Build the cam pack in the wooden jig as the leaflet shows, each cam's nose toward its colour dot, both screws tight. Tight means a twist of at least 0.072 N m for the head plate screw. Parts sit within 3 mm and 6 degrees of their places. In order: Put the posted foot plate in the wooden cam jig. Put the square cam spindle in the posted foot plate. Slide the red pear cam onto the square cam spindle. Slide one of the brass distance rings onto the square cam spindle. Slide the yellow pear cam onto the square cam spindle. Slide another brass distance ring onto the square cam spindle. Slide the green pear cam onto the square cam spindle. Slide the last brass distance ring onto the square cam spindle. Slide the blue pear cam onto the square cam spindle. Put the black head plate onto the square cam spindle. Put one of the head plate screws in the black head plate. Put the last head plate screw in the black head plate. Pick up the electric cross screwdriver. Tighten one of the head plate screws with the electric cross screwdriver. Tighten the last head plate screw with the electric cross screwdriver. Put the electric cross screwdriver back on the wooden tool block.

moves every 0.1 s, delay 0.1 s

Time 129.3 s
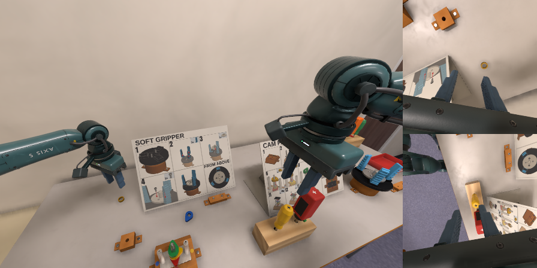C532 R549565303500600500470500595033e619528281 L418610341501600499405501530045e383545275 E492532

L479540517501480501500
L486548511500481501500
L492545507501485500500
L495533505501490500500
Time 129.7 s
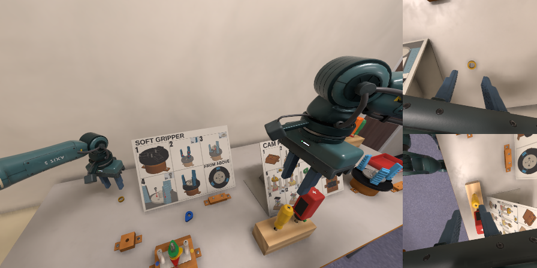C532 R549565303500600500470500595033e619528281 L411628346500600499400500504045e386553278 E492532

L498518503501494500500
L500507501
L500502500
hold
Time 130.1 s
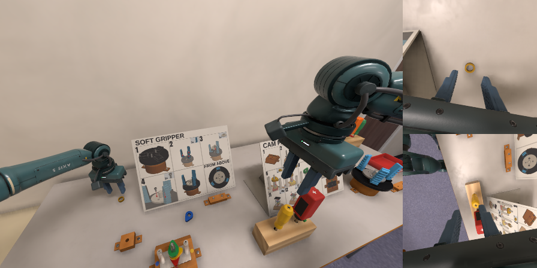C532 R549565303500600500470500595033e619528281 L410633347500600500400500499045e387556279 E492532

hold
L500506500
L500514501
L500523501
L500527501
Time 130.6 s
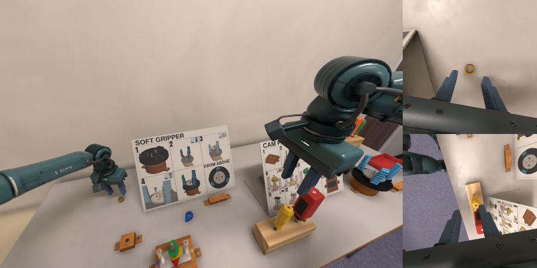C532 R549565303500600500470500595033e619528281 L410638347500600500400500499045e389558279 E492532

L500525501
L500519501
L500513500
L500508500
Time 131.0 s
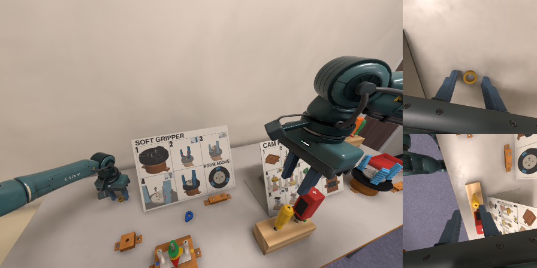C532 R549565303500600500470500595033e619528281 L410646347500600500400500499045e391562280 E492532

hold
L500501500
hold
L500500500500500500472
hold
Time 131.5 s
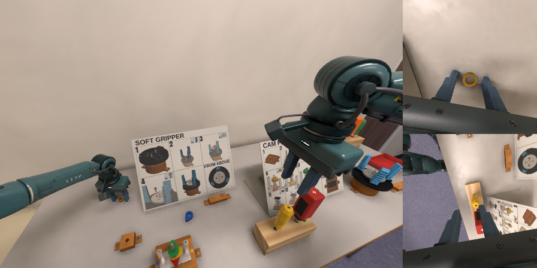C532 R549565303500600500470500595033e619528281 L410647347500600500400500499044e392563280 E492532

hold
hold
hold
hold
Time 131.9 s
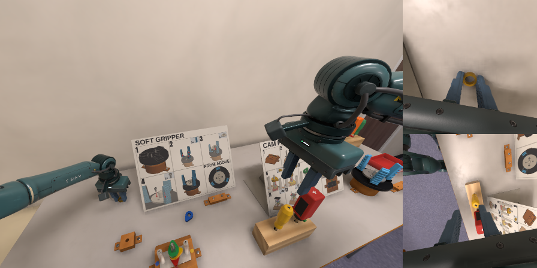C532 R549565303500600500470500595033e619528281 L410647347500600500400500499024e392563280 E492532

hold
L500500500500500500492
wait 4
L500495500
L500489499
L503479495500503500500e490485495
L507472488500506500500
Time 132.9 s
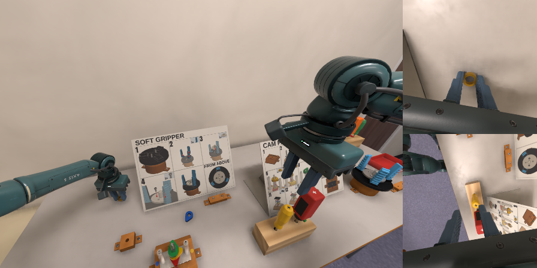C532 R549565303500600500470500595033e619528281 L410643346500600501400500501024e390560280 E492532

L512465478500511500500
L517463468500516500500
L521461462499519500500
L523460459499520500500
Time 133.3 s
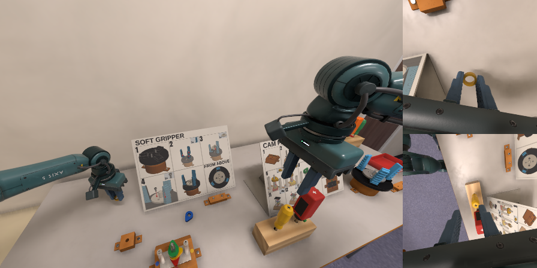C532 R549565303500600500470500595033e619528281 L417628335500600501402500521024e381552272 E492532

L524460459499521500500
L524460458499522500500
L525461458499522500500
L526463459499521500500
